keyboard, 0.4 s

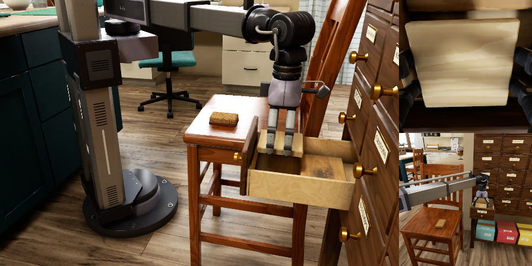R 183 344 693, 0 100 0, -26 0 -96, 95, tips 18 -57 148, 18 54 147, -18 54 147, -18 -56 147. Camera 1069, 0 42 91, 100 1 0

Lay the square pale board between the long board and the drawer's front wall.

> f28 w1 x15
